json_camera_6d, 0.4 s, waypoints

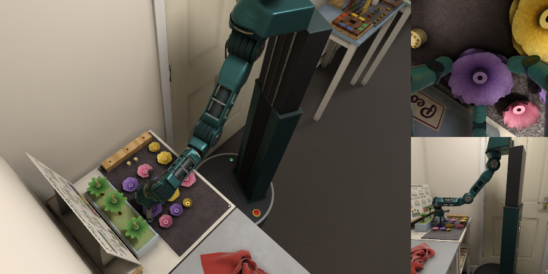R -214 280 1297, -5 58 81, 87 42 -26, 72, tips 0 -43 153, 39 22 153, -39 22 152. Base. Camera 1249, 5 -58 -81
{"arm": {"position": [-0.214, 0.280, 1.297], "rotation": [0.494, -0.693, 0.526, 0.869, 0.424, -0.257], "gripper": 0.072, "thumb": [0.000, -0.043, 0.153], "index": [0.039, 0.022, 0.153], "middle": [-0.039, 0.022, 0.152]}, "base": [0.000, 0.000, 0.000]}

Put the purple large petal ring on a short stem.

{"arm": {"position": [-0.215, 0.267, 1.283], "rotation": [0.494, -0.693, 0.526, 0.869, 0.424, -0.257], "gripper": 0.054, "thumb": [0.000, -0.034, 0.151], "index": [0.028, 0.016, 0.150], "middle": [-0.029, 0.016, 0.150]}, "base": [0.000, 0.000, 0.000]}
